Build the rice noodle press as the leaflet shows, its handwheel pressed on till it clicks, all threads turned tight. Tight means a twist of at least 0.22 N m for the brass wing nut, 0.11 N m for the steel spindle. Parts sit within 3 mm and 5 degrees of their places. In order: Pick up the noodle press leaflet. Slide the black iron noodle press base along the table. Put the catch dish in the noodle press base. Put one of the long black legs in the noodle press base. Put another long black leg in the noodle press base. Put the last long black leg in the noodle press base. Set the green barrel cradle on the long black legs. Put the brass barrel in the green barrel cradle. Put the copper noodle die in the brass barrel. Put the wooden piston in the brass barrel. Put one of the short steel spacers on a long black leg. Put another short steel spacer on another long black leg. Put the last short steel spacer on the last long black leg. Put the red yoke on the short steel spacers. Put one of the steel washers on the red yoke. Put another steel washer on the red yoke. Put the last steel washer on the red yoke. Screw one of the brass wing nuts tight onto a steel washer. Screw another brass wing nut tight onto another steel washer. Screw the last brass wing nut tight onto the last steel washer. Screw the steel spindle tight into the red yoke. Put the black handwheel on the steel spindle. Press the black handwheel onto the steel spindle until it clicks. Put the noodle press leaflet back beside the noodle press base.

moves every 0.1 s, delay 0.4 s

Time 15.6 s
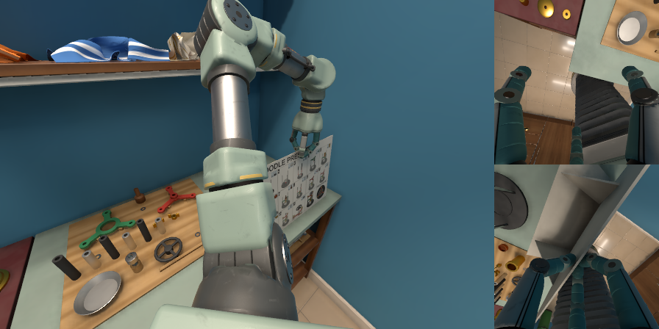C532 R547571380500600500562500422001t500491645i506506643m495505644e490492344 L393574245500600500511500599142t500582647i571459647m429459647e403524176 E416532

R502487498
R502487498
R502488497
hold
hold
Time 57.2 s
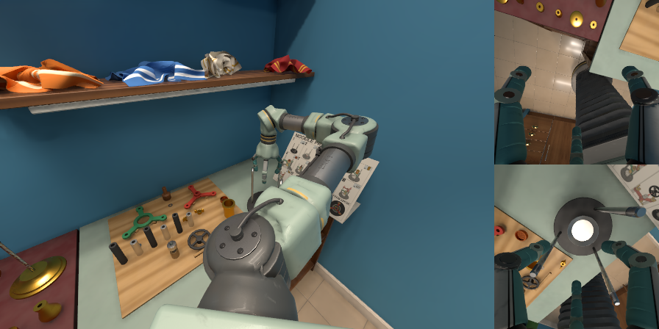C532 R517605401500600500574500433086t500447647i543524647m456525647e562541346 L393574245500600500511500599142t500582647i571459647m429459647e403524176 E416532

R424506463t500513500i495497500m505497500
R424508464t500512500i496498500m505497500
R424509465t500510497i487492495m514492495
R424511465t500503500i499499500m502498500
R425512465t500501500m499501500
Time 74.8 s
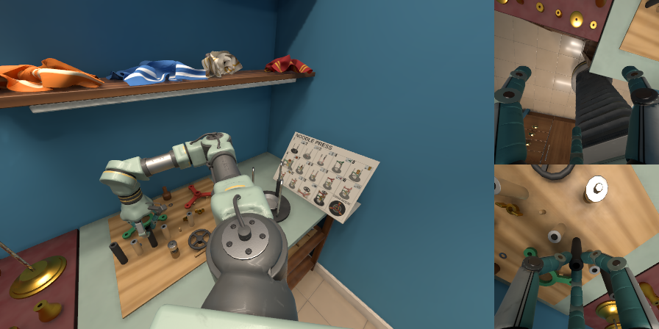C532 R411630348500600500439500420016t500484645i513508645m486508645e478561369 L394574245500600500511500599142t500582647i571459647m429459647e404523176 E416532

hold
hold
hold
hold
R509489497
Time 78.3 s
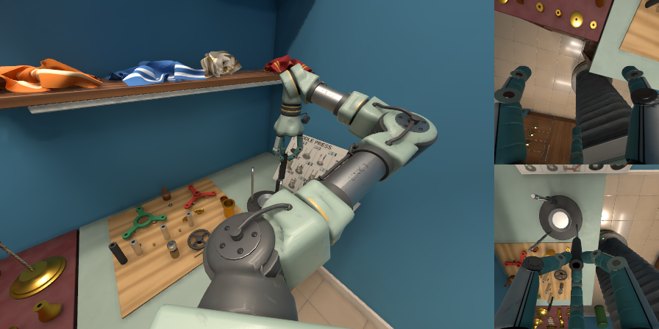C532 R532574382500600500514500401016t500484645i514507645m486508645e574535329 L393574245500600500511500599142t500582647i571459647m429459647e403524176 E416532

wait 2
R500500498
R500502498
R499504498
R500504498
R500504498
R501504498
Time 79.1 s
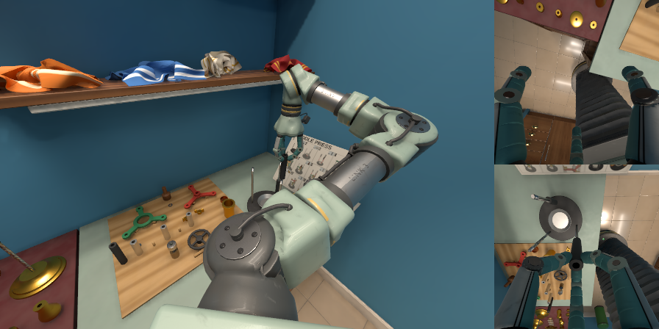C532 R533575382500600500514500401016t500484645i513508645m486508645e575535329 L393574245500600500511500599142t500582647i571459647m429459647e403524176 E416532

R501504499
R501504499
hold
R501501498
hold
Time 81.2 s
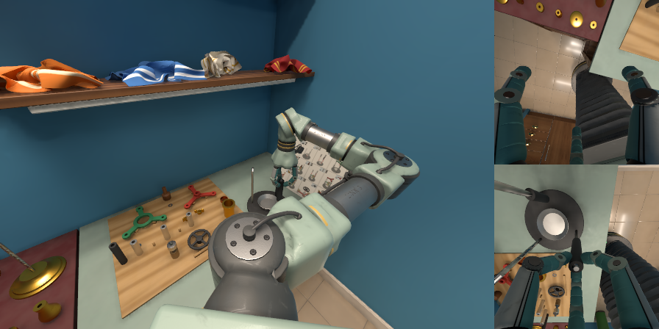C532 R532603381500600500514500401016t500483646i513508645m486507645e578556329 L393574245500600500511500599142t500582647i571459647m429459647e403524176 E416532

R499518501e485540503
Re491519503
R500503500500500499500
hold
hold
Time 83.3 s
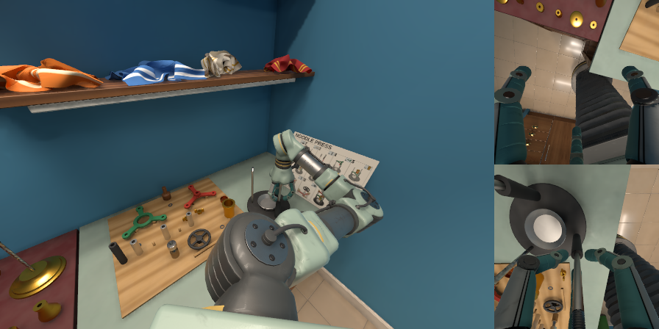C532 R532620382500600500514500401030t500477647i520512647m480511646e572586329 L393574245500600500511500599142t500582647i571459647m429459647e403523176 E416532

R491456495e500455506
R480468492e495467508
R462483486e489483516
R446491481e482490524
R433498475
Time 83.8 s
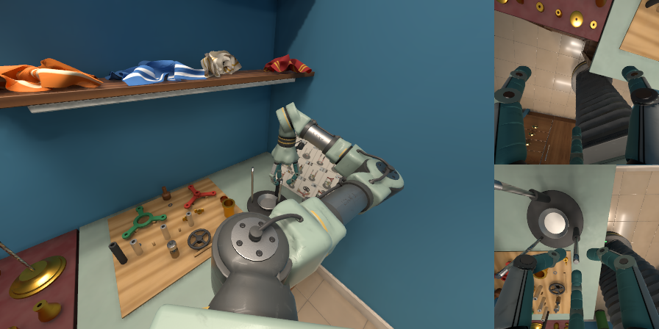C532 R532598381500600500514500401038t500473647i523513647m477513647e576565332 L393574245500600500511500599142t500582647i571459647m429459647e403524176 E416532

R427503473e466502539
R424506471e457508545
R423508471e449505546
R423509471e441506548
R423511471e434508545
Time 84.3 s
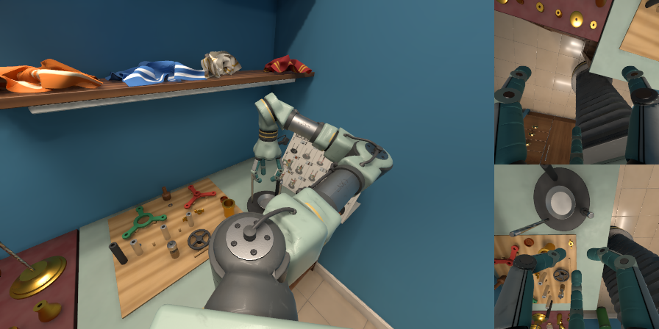C532 R512592375500600500514500401038t500473647i523514647m476513647e571555339 L393574245500600500511500599142t500582647i571459647m429459647e403524176 E416532

R424512471e427509542 Le500502502
R424512471e422508537 Le499502502
R424511472
R424512472
R424513472
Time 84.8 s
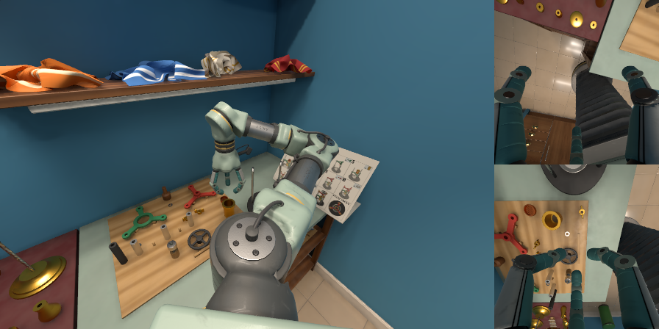C532 R480596363501600500514500401038t500473647i523514647m476513647e550557358 L393574245500600500511500599142t500582647i571459647m429459647e404523176 E416532

R424513471
R424513471
R424514471
R425516472
R425517472
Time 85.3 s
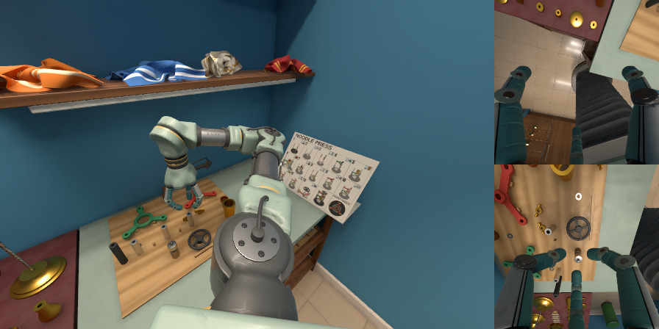C532 R447602352501600500514500401038t500473647i523514647m476513647e516558371 L393574245500600500511500599142t500582647i571459647m429459647e404524176 E416532

R428518473e425501481
R431519474e429503477
R441520478
R453520482
R469519488
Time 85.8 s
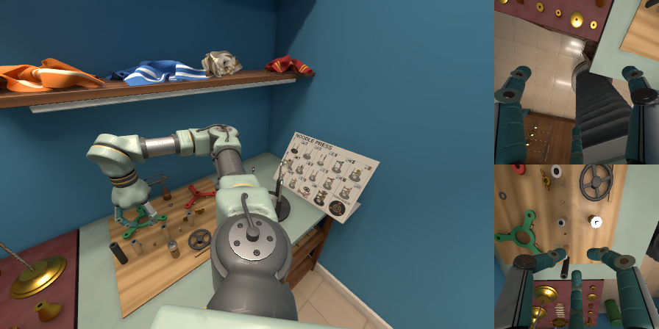C532 R415609340501600500514499401038t500473647i523514647m476513647e482555370 L393574245500600500511500599142t500582647i571459647m429459647e404524176 E416532

R482517493
R493511497
hold
hold
hold
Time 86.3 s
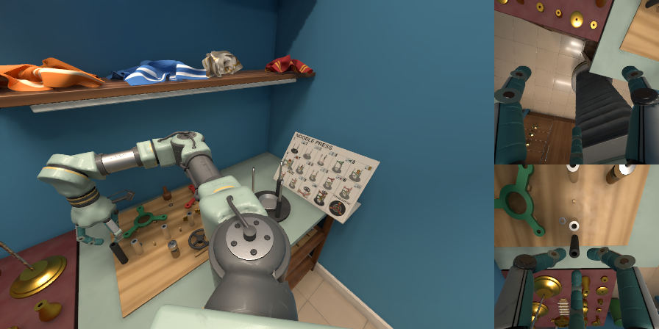C532 R393618333501600499514499401038t500473647i523514647m476513647e459557362 L394574245500600500511500599142t500582647i571459647m429459647e405524176 E416532

R501500499
R501509499
R501519499
R501524499
R501521498
R501513498
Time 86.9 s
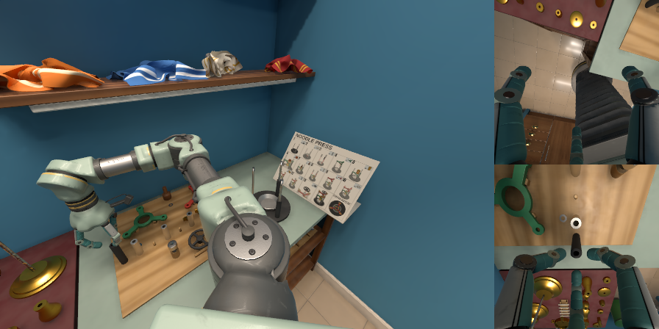C532 R392620332500600500514500401038t500473647i523514647m476513647e456559361 L394574245500600500511500599142t500582647i571459647m429459647e404524176 E416532

hold
hold
R501498499t500504500i496498500m504498500
Rt500512500i490494500m510494500
Rt500505500i497498500m504498500
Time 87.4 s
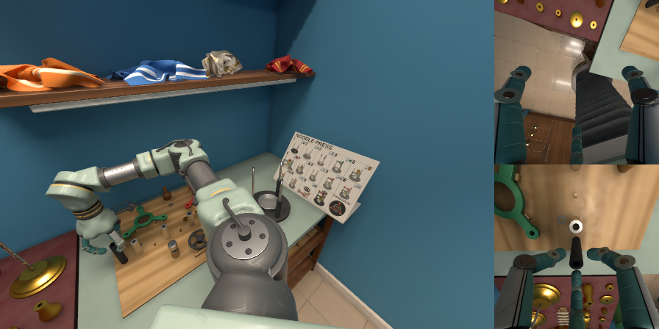C532 R392629332500600500514500401038t500473647i523514647m476513647e456563360 L394574245500600500511500599142t500582647i571459647m429459647e404524176 E416532

Rt500505498i493496497m507496497
Rt500503500i497498500m503498500
Rt500503499i496498499m504498499
Rt500507497i492495496m508495496
Rt500508496i490494494m510494494
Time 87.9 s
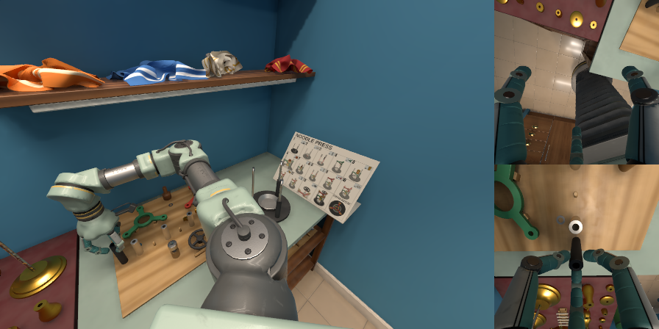C532 R392629332500600500514500401024t500481647i517510647m482510647e456563361 L394574245500600500511500599142t500582647i571459647m429459647e404524176 E416532

R501498499t500508497i490494495m511494495
R501492499
R501486499m510495495
R501479499
R501475498m509494495
R501480498t500509496i489494494m510494494
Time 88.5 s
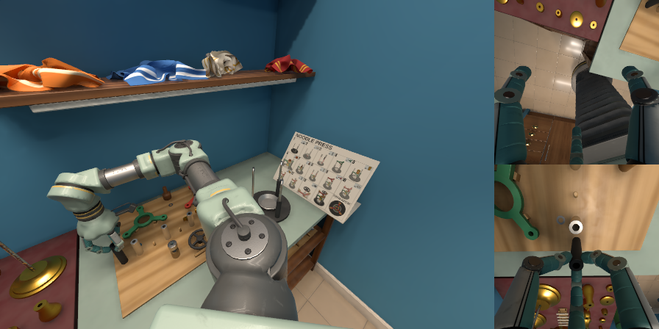C532 R392629332500600500514500401016t500483645i514508645m486508645e456563361 L394574245500600500511500599142t500582647i571459647m429459647e404524176 E416532

Rt500510495i488493493m512493493
R501495499t500511494i486492492m513492492
hold
Rt500511495m514492492
R502496499
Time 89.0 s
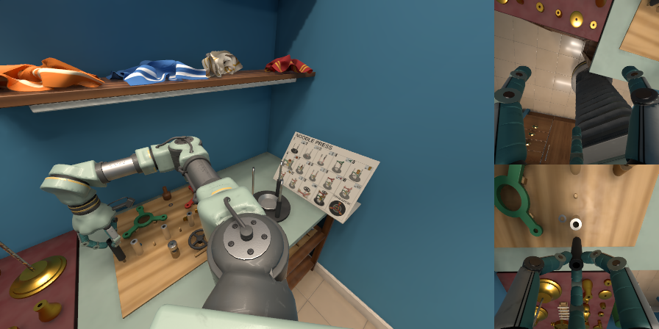C532 R392623332500600500514500401016t500483646i514508645m486508645e457560361 L394574245500600500511500599142t500582647i571459647m429459647e404524176 E416532

R509489497
R519481496
R535473496
R550469500500498500500
R561466509500496500500
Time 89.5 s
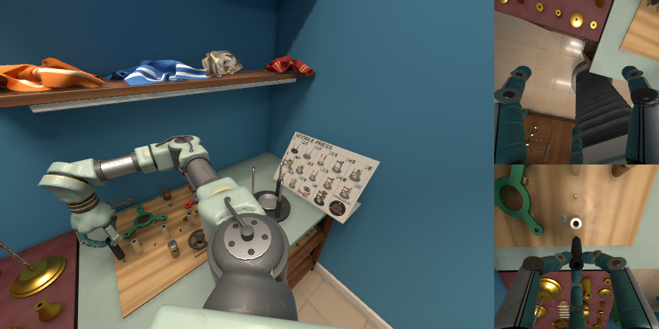C532 R392622332500600500514500401016t500484646i513508645m486508645e457560361 L394574245500600500511500599142t500582647i571459647m429459647e404524176 E416532

R566466520500494499500
R567466530500493499500
R566468536500492499500
R565469539500492499500
R563470540500492500500
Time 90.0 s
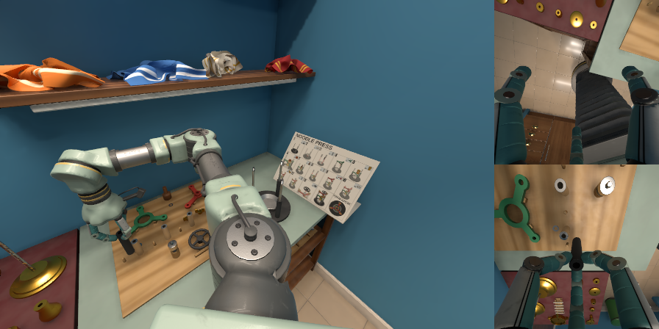C532 R406612332499600500516500401016t500484646i513508645m487508645e469556366 L394574245500600500511500599142t500582647i571459647m429459647e404524176 E416532

R563470541500492499500
R562470543500492500500
R562470543500491499500
R562471544500491499500e558499490 Le500500502
R562471545500491499500e558485486 Le500500502
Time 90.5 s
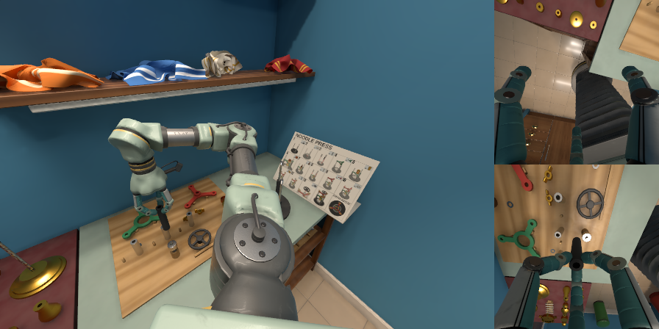C532 R433599347500600500526500404016t500484646i513508645m487508645e498554372 L394574245500600500511500599142t500582647i571459647m429459647e404524176 E416532

R562471546501492499500e561469481
R561470546501492500500e558457476
R561470546501492500500e551457474
R560472546501492500500e542461474
R560474547501492500500e533468476
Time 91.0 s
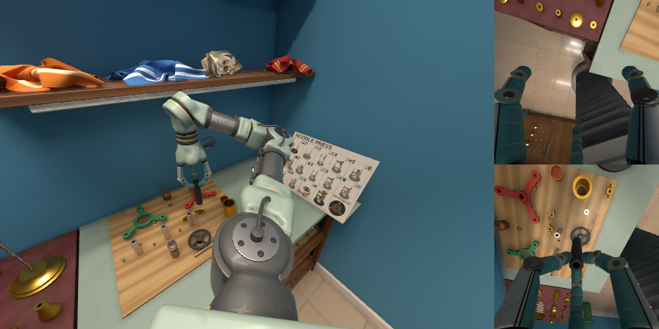C532 R459588365500600499538499408016t500484646i513508645m487508645e524556369 L393574245500600500511500599142t500582647i571459647m429459647e404524175 E416532

R558477546501493500500e524471479
R556480543501494500500e517475483
R549486537501495499500e510481488
R541492531
R529501521
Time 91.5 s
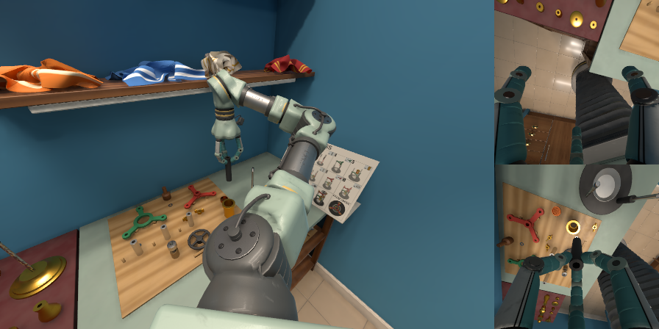C532 R484577386500600499549500413016t500484646i513508645m487508645e545540359 L393574245500600500511500599142t500582647i571459647m429459647e403524176 E416532

R518507513
R509507506
hold
hold
hold
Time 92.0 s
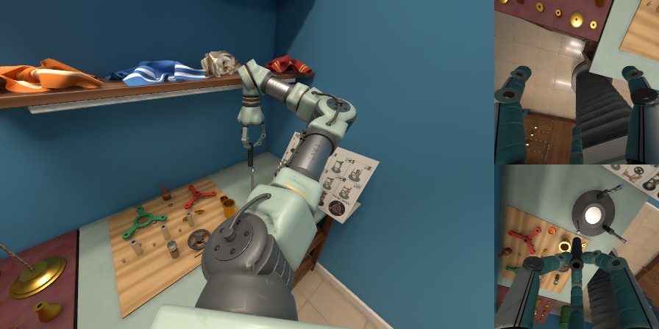C532 R504572401500600500554500416016t500484646i513508645m487508645e551533353 L393574245500600500511500599142t500582647i571459647m429459647e403524176 E416532

hold
R500500498
R500503498
R500505498
R500504498
R500504498
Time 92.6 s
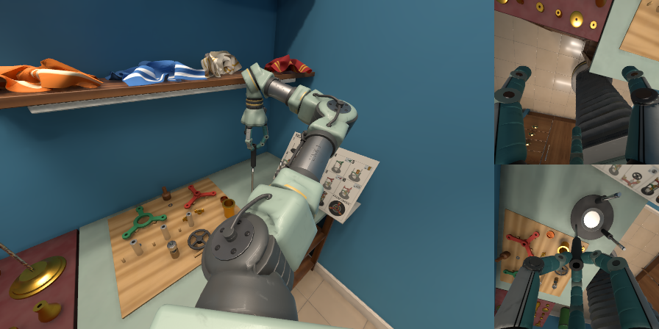C532 R506574403500600500554500416016t500484646i513508645m487508645e552534353 L393574245500600500511500599142t500582647i571459647m429459647e403524175 E416532

R501504498
R501504499
R501503499
R501502499
hold
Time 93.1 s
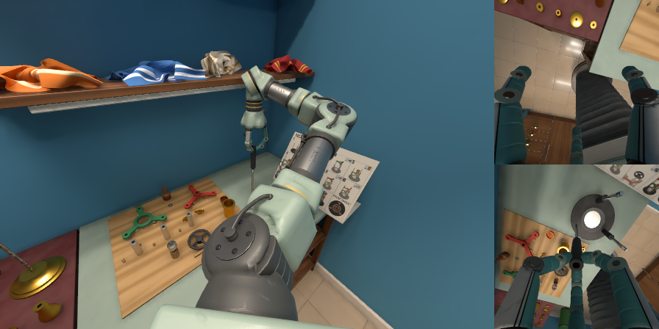C532 R505577403500600500554500416016t500484646i513508645m487508645e552535353 L393574245500600500511500599142t500582647i571459647m429459647e403524175 E416532

Ri487491492m513491492
hold
hold
R501502498
R502508498
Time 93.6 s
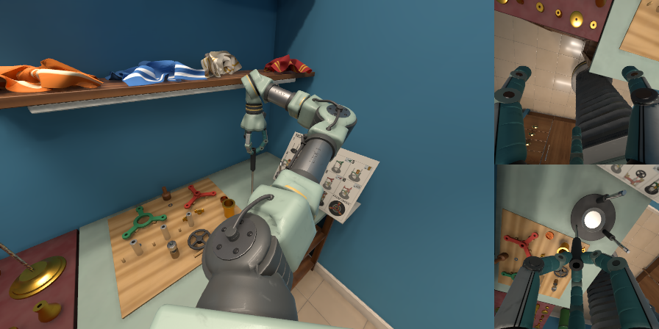C532 R505579403500600500554500416016t500484646i513508645m487508645e552537353 L393574245500600500511500599142t500582647i571459647m429459647e403524175 E416532

R502516498
R501522499
R501532499e503525503
R501540498
R501546498
R501548498
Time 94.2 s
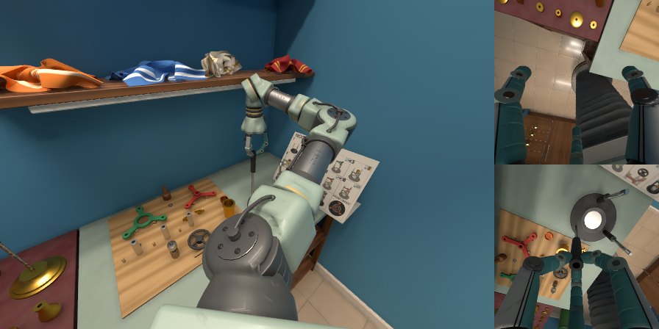C532 R506583403501600500554500416016t500484646i513508645m486508645e553538353 L393574245500600500511500599142t500582647i571459647m429459647e403524176 E416532

R501549499e503533501
R501549498
R500546499
R500542498
R501532498
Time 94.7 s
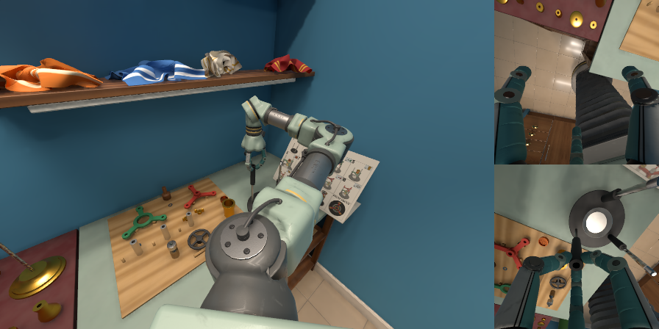C532 R506599403501600500554500416016t500484646i513508645m486508645e555549353 L393574245500600500511500599142t500582647i571459647m429459647e403524175 E416532

R501522498
R501512499
hold
hold
hold
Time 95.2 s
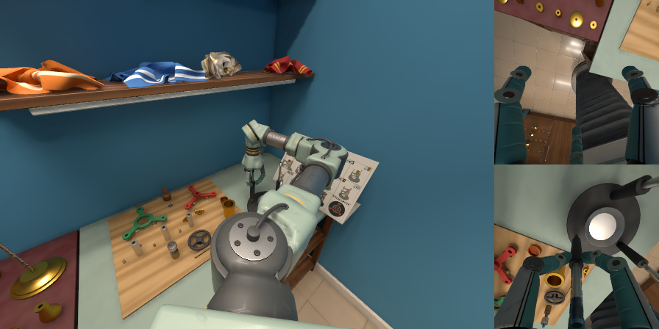C532 R506621403501600500554500416016t500484646i513508645m486507645e556561353 L393575245500600500511500599142t500582647i571459647m429459647e403525175 E416532

Rt500509496i490493495m510494495
Rt500503499i497498499m504498499
Rt500499500i501500500m499500500
Rt500498500i502501500m498501500
Rt500497499i502501499m497501499
Rt500496500i503502500m497502500
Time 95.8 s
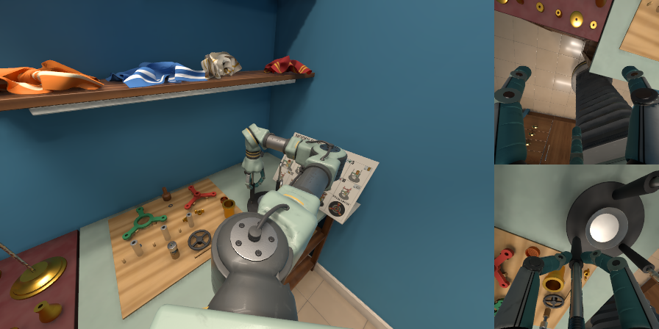C532 R506623403500600500554500416016t500483646i514508646m486508645e556563353 L393575245500600500511500599142t500582647i571459647m429459647e403524175 E416532

Rt500496500i504502500m496502500
Rt500497501i504502501m497502501
R501497499
R501487499i502501501m498501501
R501473498t500499500
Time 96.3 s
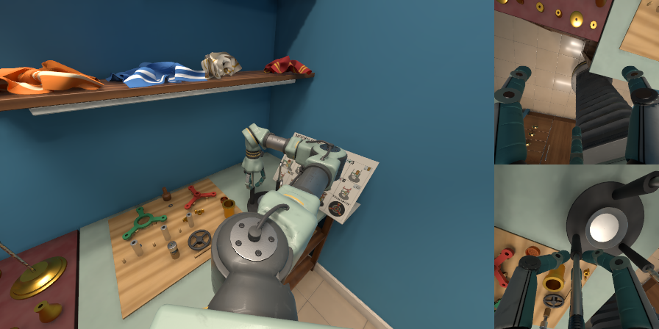C532 R506623403500600500554500416024t500479646i517510646m483510646e556563353 L393575245500600500511500599142t500582647i571459647m429459647e403525176 E416532

R501456498m499501500
R501444498t500496500i504502500m496503500e496472503
R501441499t500488500i511506500m489507500
R499445499t500481500i517510500m483510500
R495456497t500476500i521513500m479512500
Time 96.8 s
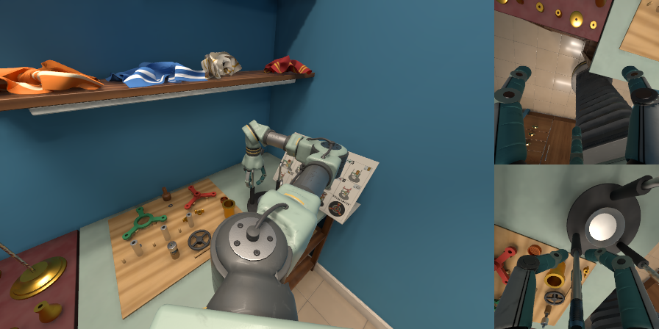C532 R506618403500600500554500416031t500476647i520512647m480511647e556561353 L393575245500600500511500599142t500582647i571459647m429459647e403524175 E416532

R489469493t500482500i517510500m483510500
R476486488500502500500
R464499483500504501500e483507513
R449511479500508501500e473518520
R438518477500511500500t500499500e465524524
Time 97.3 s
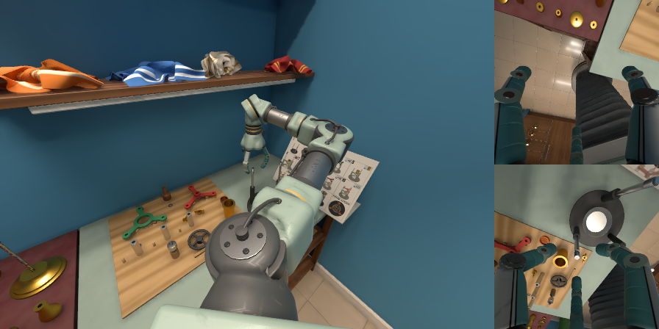C532 R505596403500600500554500416077t500453647i540523647m460523647e555548354 L393574245500600500511500599142t500582647i571459647m429459647e403524176 E416532

R430523477500514500500
R427523478500515500500
R427524479500515500500
R427523480500515501500
R427523480500516501500
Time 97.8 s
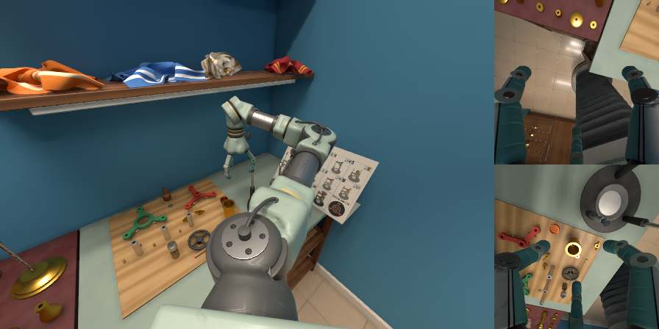C532 R486599396500600500546500411091t500446647i546527647m453527647e547552359 L393575245500600500511500599142t500582647i571459647m429459647e403525176 E416532

R426523482500516501500
R426523482500516500500
R426523483500516500500
R426524483500516501500
R426525483501516501500
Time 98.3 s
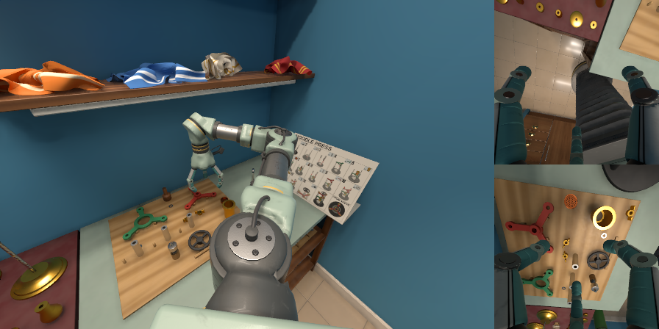C532 R455610387500600500525500403092t500446647i546527647m453527647e525557369 L393575245500600500511500599142t500582647i571459647m429459647e403525175 E416532

R426525484501516501500
R427526484501515501500
R430527485500513501500e425509483
R435528486500511501500e428511478
R445527488500508501500e438514476
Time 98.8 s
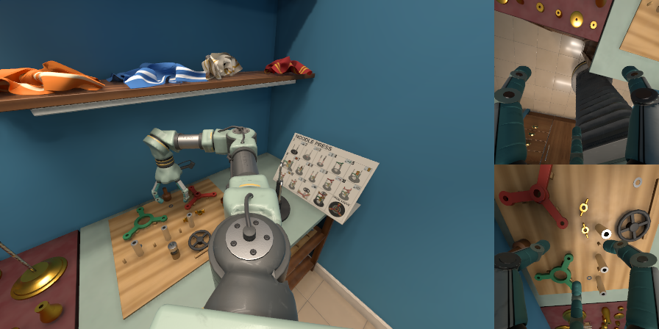C532 R423621381501600500502500400092t500446647i546527647m453527647e496558372 L393575245500600500511500599142t500582647i571459647m429459647e404525175 E416532

R456525491501505501500
R472523493
R485521496
R494513498
hold
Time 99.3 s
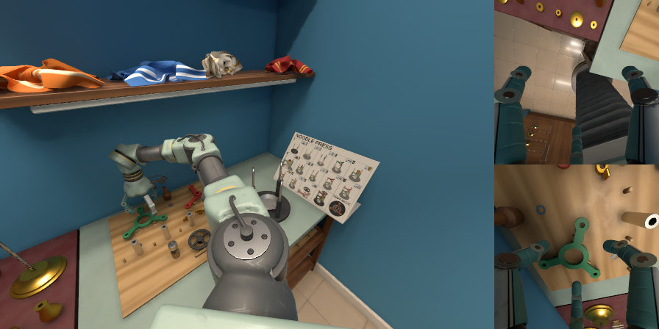C532 R395633375500600499485499401092t500446647i546527647m453527647e466561365 L394575245500600500511500599142t500582647i571459647m429459647e404525176 E416532

hold
R501498498
hold
R501500498
R502508498
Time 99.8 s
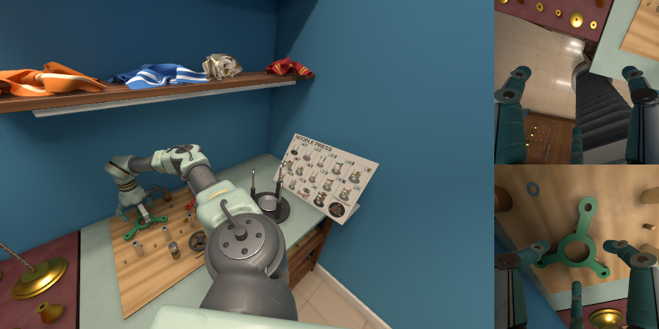C532 R389641374500600500484500401092t500446647i546527647m453527647e457567360 L394576245500600500511500599142t500582647i571459647m429459647e404525175 E416532

R502518498
R502523498
R501521499
R501513499
hold
hold
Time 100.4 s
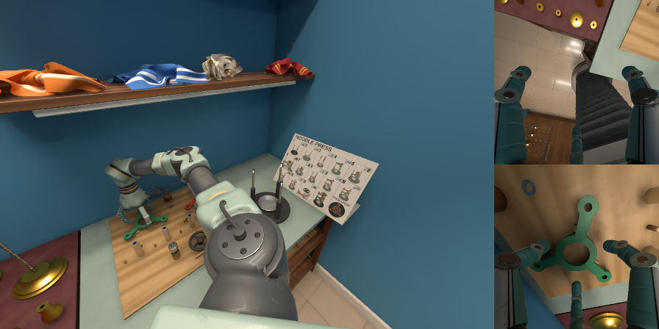C532 R389645374500600500484500401092t500446647i546527647m453527647e457569360 L394576245500600500511500599142t500582647i571459647m429459647e404525176 E416532

Rt500504500i497498500m503498500
Rt500512500i490494500m510494500
Ri490494500m510494500
Rt500502500i497498500m503498500
Rt500507498i490494498m510494498
Rt500515497i482490495m518489495
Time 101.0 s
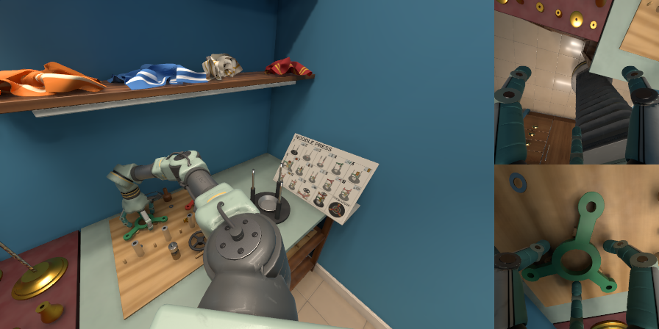C532 R389650374500600500484500401092t500446647i546527647m453527647e456572359 L394576245500600500511500599142t500582647i571459647m429459647e404525175 E416532

Rt500519495i476487492m524486492
R501494498i478487493m523487493
R501490498
R501484498t500517496
R502481499
R502484499
R502489499
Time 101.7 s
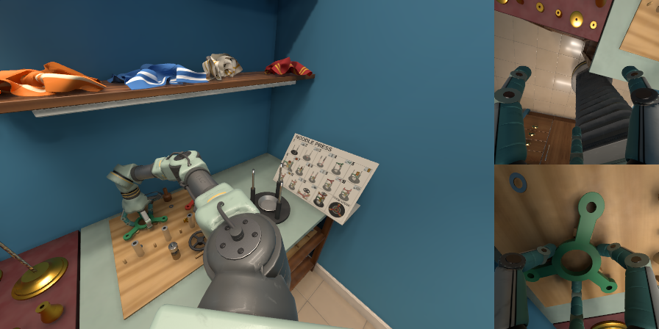C532 R389650374500600500484500401069t500457646i536521646m463522646e456572359 L394576245500600500511500599142t500582647i571459647m429459647e404525175 E416532

hold
hold
hold
R512492500
R525486503
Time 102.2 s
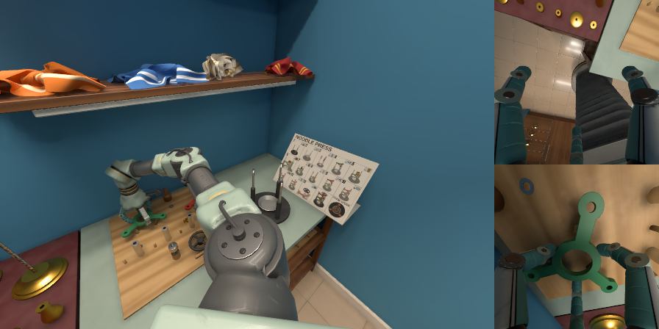C532 R389645374500600500484500401069t500457646i537521646m463522646e457569360 L394576245500600500511500599142t500582647i571459647m429459647e404525175 E416532

R543478507
R555473510500499500500
R565468512500496500500
R570465513499493500500
R573464514500490500500
R573464514500488500500i478488493m522486493
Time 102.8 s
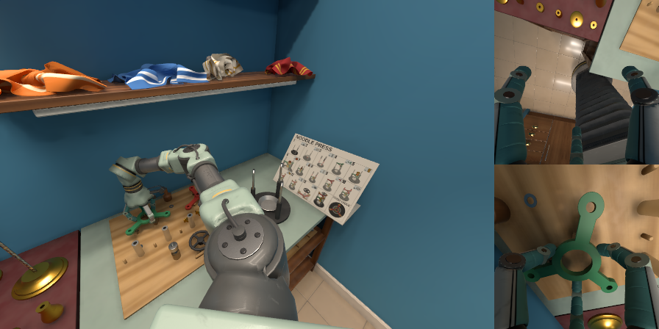C532 R395642375500600500484500401069t500457646i537521646m463522646e464567364 L394576245500600500511500599142t500582647i571459647m429459647e404525175 E416532

R573465515500486499500
R573465516500485499500
R573465516499483499500
R574466516499483500500
R573466517500483500500e561493488
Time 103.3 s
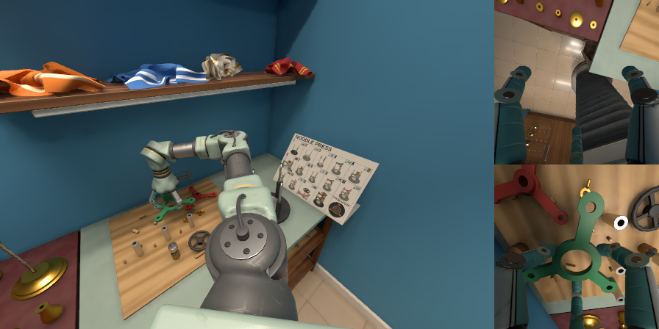C532 R423629381499600500494500400069t500457646i537521646m463522646e494560372 L394576245500600500511500599142t500582647i571459647m429459647e403525175 E416532

R574466517500483500500e559493484
R573464517500483499500
R572463516500483499500
R572463516500484499500
R572464515500485500500
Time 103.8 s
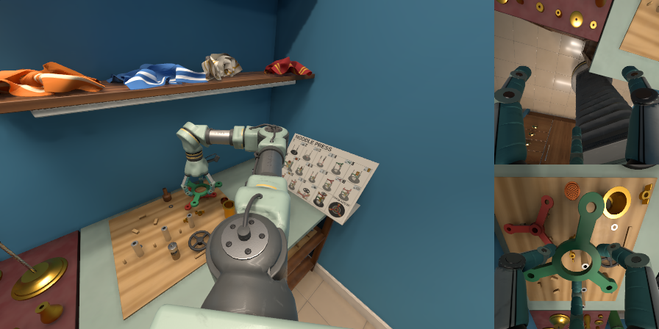C532 R451617388500600500515500401069t500457646i536521646m463522646e523555369 L393576245500600500511500599142t500582647i571459647m429459647e403525175 E416532

R574467514500486500500e543478472
R576470512500487500500e540481471
R576478509500489500500e537483470
R574486506500491500500e534485470
R565496503e529491473
